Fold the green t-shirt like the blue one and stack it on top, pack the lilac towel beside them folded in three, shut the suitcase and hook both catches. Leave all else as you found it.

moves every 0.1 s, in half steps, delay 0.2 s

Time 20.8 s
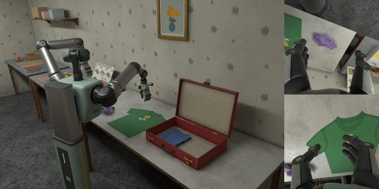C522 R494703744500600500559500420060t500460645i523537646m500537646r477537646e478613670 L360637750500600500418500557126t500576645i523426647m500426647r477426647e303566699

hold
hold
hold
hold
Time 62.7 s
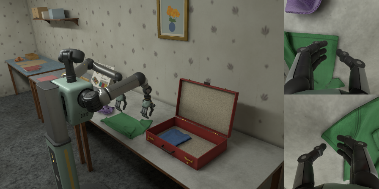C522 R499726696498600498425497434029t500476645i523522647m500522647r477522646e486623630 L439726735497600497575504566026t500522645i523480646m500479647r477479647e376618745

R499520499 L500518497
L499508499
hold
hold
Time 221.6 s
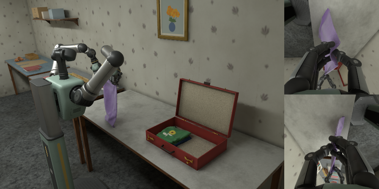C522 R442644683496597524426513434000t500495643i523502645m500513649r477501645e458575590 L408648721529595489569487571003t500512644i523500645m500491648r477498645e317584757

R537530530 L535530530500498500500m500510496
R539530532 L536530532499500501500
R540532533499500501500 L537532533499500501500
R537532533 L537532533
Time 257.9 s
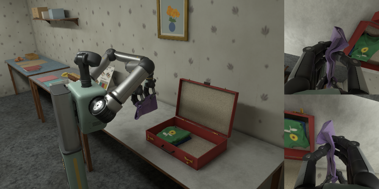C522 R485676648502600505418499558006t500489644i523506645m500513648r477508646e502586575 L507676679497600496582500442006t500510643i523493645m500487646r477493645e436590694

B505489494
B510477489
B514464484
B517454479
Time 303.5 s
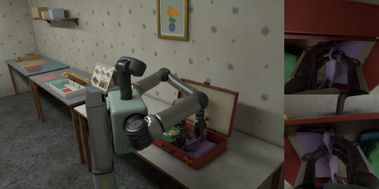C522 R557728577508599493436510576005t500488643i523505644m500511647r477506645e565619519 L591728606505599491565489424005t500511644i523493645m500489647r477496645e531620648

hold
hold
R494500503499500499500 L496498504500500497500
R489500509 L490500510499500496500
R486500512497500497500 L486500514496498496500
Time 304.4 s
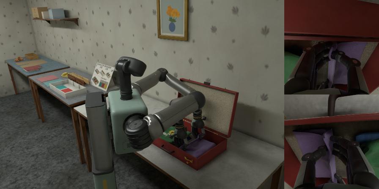C522 R554728579510599491436513576005t500488643i523504644m500511647r477506645e562619524 L588728609507599488565486425005t500511644i523493645m500489647r477496645e528621652

R496498499
hold
hold
R496498499 L497498500
R494498500t500500499i500506501m500501499r500505501 L496498501t500499498i500495501m500501499r500493501
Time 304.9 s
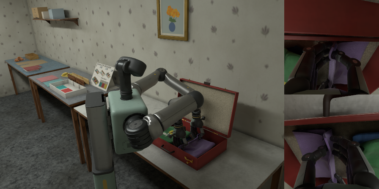C522 R553728581510599490436514576005t500488643i523504644m500511647r477506645e561620526 L587728610507599488565486425005t500511644i523493645m500489647r477496645e526621653

R494498503501500501500t500489501i500517502m500511500r500516502 L496496504501500501500t500512501i500485502m500490500r500482502
R496496501503500503500t500482501i500521502m500517500r500521501 L497496503503500503500t500519501i500479502m500483500r500479502
R497494500504500504500t500482501i500519501m500516500r500518500 L496496499504500501500t500520501i500483501m500483500r500481501
R497494500506500503500t500488501 L494494497504500501500t500513500m500489500
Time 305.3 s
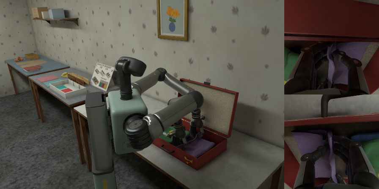C522 R552728581509599491436513576021t500481644i523517646m500519647r477519647e561620525 L587728611507599489565487425020t500519645i523481647m500481647r477482647e526621653

R497494500504500501500r500505500 L494492500504500504500t500506500m500496500
R496492501503500503500t500498500 L496490501
R496488501503500503500 L497488500503500503500
R497486500503500503500 L496486499503500503500
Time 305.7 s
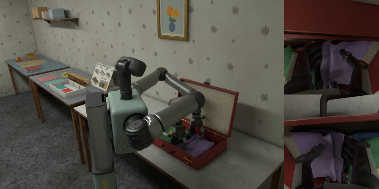C522 R552727582507600494435509576042t500469645i523529646m500529646r477529646e562619523 L586727611505600492565491425043t500531645i523472647m500471647r477471647e527620652

R497482497504500504500 L496482499504500504500
R497478497 L497476497506500503500
R500468497504500501500 L497468494
R501460496506500503500 L494462492503500503500
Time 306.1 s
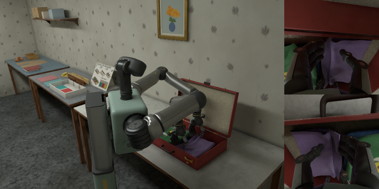C522 R551723582505600496435506576042t500469645i523529646m500529646r477529646e564618521 L586723612502600495565495424043t500531645i523471647m500471647r477471647e528617650

R503452491e504468476 L496450487504500504500
R505444489503500503500 L498442482504500504500
R510436487504500504500 L501436476503500503500
R512434481 L502434472503500503500
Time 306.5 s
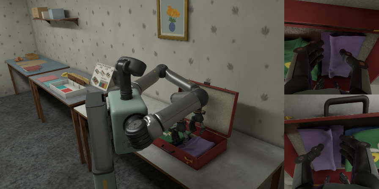C522 R552713581503600500435502576042t500469645i523529646m500529646r477529646e565611515 L585713610500600497565498424043t500531645i523471647m500471647r477471647e528612648

R515436478501500501500 L506434470
R514444480 L508442472e508468472
R510466487 L502466483
L498488493
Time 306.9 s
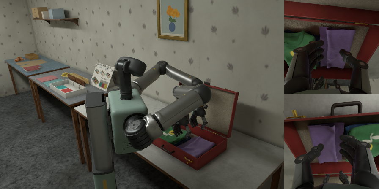C522 R556700578502600501435500576042t500469645i523529646m500529646r477529646e565604507 L587700604499600499565500424043t500531645i523471647m500471647r477471647e529604643

R499498499
hold
hold
hold
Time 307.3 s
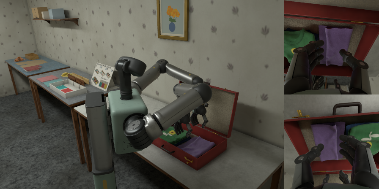C522 R556699577501600501435500576042t500469645i523529646m500529646r477529646e565603507 L587699604499600499565500424043t500531645i523471647m500471647r477471647e529603643

R499498496 L500496494
R499498496 L498496493
hold
R499500496
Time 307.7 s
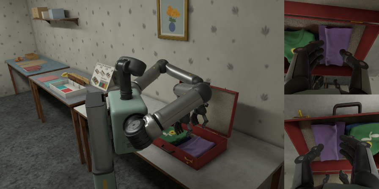C522 R556699577501600501435500576042t500469645i523529646m500529646r477529646e565603507 L587699603499600499565500424043t500531645i523471647m500471647r477471647e529603642

hold
hold
R501504496 L503504494
R505510491 L505510491
R510516487501500501500 L508518489501500501500
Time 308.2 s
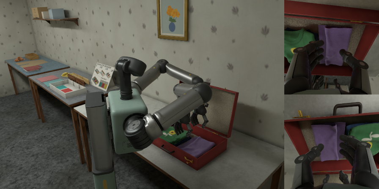C522 R557699577501600501435500576042t500469645i523529646m500529646r477529646e566603506 L587699603499600499565500424043t500531645i523471647m500471647r477471647e529604642

R511522486 L511524486
R514530483 L514530483
R517538480 L514536483
R517546480e513524490 L514546483501500501500
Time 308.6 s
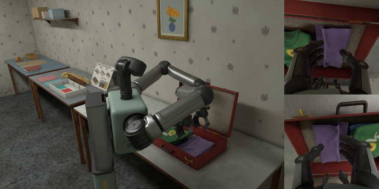C522 R559704574501600502435499576042t500469645i523529646m500529646r477529646e568606504 L590704600498600499565501424043t500531645i523471647m500471647r477471647e533606639

R517552480501500501500e513528490 L515552481
R514554483 L514554483
R512556487 L511556486
R508550489 L508550489
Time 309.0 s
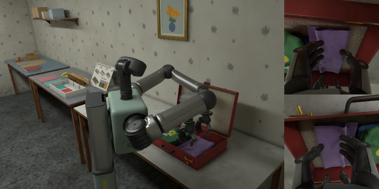C522 R563716570500600502435498576042t500469645i523529646m500529646r477529646e571613502 L593715597497600500565502424043t500531645i523471647m500471647r477471647e539613634

R505546491 L504546493
R503538494503500500500 L503538494501500499500
R501532496 L500532494
R501524496 L501522496
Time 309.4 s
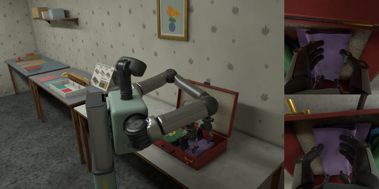C522 R565726569500600503435498576042t500469645i523529646m500529646r477529646e572619502 L595726595497600500565502424043t500531645i523471647m500471647r477471647e542620632

R500516497 L500514497
L499506499500500500500
hold
hold
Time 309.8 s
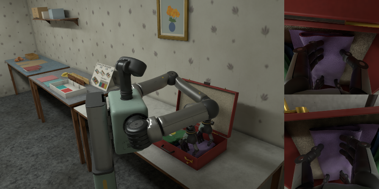C522 R565730569500600503435497576042t500470645i523529646m500529646r477529646e573622502 L595730595497600500565502424043t500531645i523471647m500471647r477471647e543622631

Li500499500
R499500499499500499500 Li500499499m500500499
R497500500494500497500i500500501 L497500500496500496500
R496502501491500495500t500499501 L496500501494500492500
R494502503493500496500m500500501 L493500504496500493500r500501500
R493502504496500496500r500500501 L492500506497500497500
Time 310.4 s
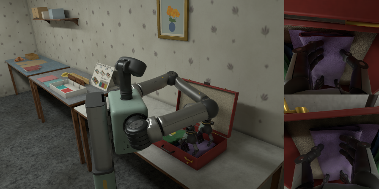C522 R565730569501600501435500576042t500470645i523529647m500529646r477529646e572622505 L595730595499600499565500424043t500531645i523471646m500471646r477471647e541622634

R490502507499500499500i500502500 L492502509499500499500i500499501
R487502510 L490500510m500499501r500499500
R485502513i500504501m500503501r500503501 L488500513r500498500
R485502513t500501500m500504501 L486500514i500497501
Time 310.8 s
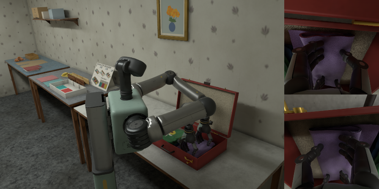C522 R564730570503600498435503576041t500468646i523526646m500527647r477527647e571622508 L594730596502600497565496424042t500531645i523472646m500472646r477473646e540622637

R483502514t500501499i500505501r500504501e492500520 L485500516m500498501r500497501
R483502514i500505501m500505501 L485502516r500497501
R483502514t500502499i500506501m500506501r500505501 L486502514i500496501r500496501
R483502514m500506500 L486500514m500497501
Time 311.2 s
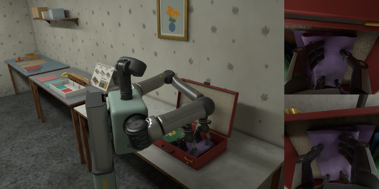C522 R562730572503600498435503576040t500469645i523527646m500526647r477527647e570621511 L592730599502600497565496424041t500531645i523472646m500472646r477472646e538622640

R485502513m500506500r500506500 L486500514m500496501
R485502513t500500501i500505500 L486502514r500496501
R486502512t500499500 L488502513
R486502509i500506501r500505501 L489502509i500496501m500496500
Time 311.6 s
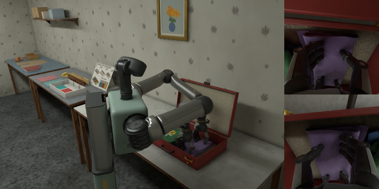C522 R560730574503600498435503576041t500470645i523528647m500529646r477528647e569622512 L590730601502600496565496424041t500531645i523472646m500472647r477472646e536622642

R489502506m500504501 L492502506
Lm500496500
Ri500504501r500504501 Li500496501
Lm500496501
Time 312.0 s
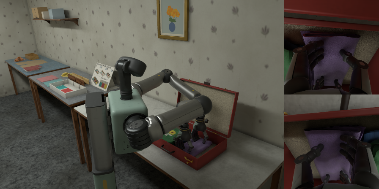C522 R559730576503600498435503576044t500469645i523530646m500530646r477530646e568622514 L589730602502600496565496424042t500531645i523471647m500471646r477471647e535621643

Ri500503501
R494500503m500503501
R494490503 L494492503e503492494
R494478500r500503501 L494480503501500501500r500496500
R496460499501500501500i500502501m500502501 L496466501r500497500
R499446499i500499500m500498500r500498500 L499450499503500500500i500500499m500501500r500501500
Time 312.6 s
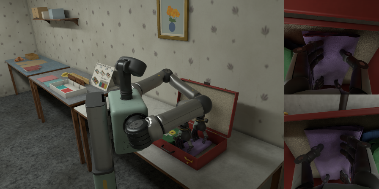C522 R558728577503600498435503576046t500469645i523532647m500532647r477532647e568621514 L588728603501600497565497424045t500531645i523469647m500469647r477469647e535619643

R500434497503500503500i500497499m500497499r500497499 L499434496504500501500i500502500m500503500
R499432496r500497499 L498424493506500503500i500503500r500503500
R500436494503496503500 L498418493504492499500i500502500
R501446493503490500500i500499500m500499500r500499500 L496416493506482494500
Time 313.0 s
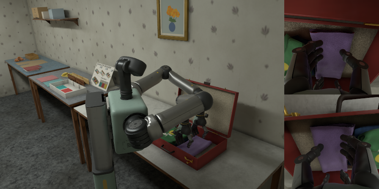C522 R558715576501600500435501576044t500469645i523530647m500530647r477530647e568613509 L588715603501600500565499424044t500531645i523469647m500470647r477470647e533612642

R503454486503488497500e495464476 L494416494505478491500
R507458479501486496500 L494414492507478490500e480452492
R511460471503486494500 L494412489507478490500e480446486
R513464466504486496500 L493414487507476490500e478438479
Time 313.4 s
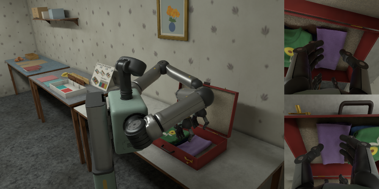C522 R559705574502600502429500570043t500469645i523530647m500529647r477529647e567606504 L588697602507600504576498435043t500531645i523471647m500471647r477471647e528602642

R515470464503488497500 L494420489505476491500e477438475
R515474464503488497500 L496422490507478490500e474438469
R513482463501486496500 L496428493505476489500e475448474
R513486463501484496500 L496432496505476489500e475454476
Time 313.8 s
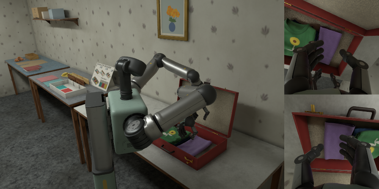C522 R563698567505600505422501563043t500469645i523529647m500529647r477529647e568600494 L587679600513599511586494449043t500531645i523471647m500471647r477471647e522589638

R515490462500484494500 L494436503504474487500e468454481
R515492459498484493500 L489442509501474484500e464462491
R516492454498482493500 L485444516502474483500
R516492454497482494500 L481448523502474483500e462474505
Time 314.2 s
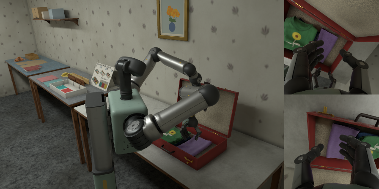C522 R567696559508599506415504553043t500469645i523529647m500529647r477529647e568598486 L586666601521596516593486466043t500531645i523471647m500471647r477471647e515579634

R517494450497482494500 L481450526502472483500e455468501
R517496447498482493500 L481450529501472484500e456472502
R520496444498482493500 L482452530502474483500e462480508
R520496444497482494500 L482456530502474483500e466486509
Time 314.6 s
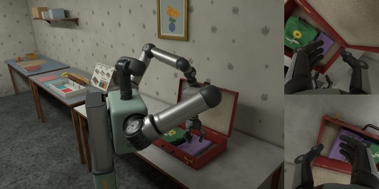C522 R571694548512599506409509540043t500469645i523529647m500529647r477529647e567596475 L582655607529593523595474485043t500531645i523471647m500471647r477471647e505572635

R521496443497482494500 L484456529502472483500
R521498440497482494500 L486458526502472483500
R521498440498482493500 L495460520500474483500
R523500436497480492500 L500460517498474482500
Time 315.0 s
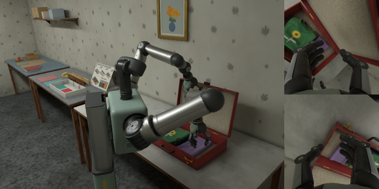C522 R576694536516599506405514527043t500469645i523529647m500529647r477529647e566595463 L579646614535588531592462504043t500531645i523471647m500471647r477471647e498569637

R524500434494478492500 L503462517495474482500
R526502433494478492500e482502447 L506462517495476482500e484488490
R527504432494478492500 L510462518495476482500e478480482
R528506427493478490500 L512464520494474480500e486484483
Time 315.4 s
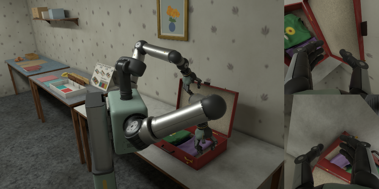C522 R582694523521598506403520511043t500469645i523529647m500529647r477529647e563596450 L581638618541584535584450522043t500531645i523471647m500471647r477471647e494568636

R530508426493478490500 L516468521494474480500e494494492
R531508424494478492500 L519468524494476480500
R527508432494480492500 L517474522495480485500
R523506442496484493500 L514478517494482486500
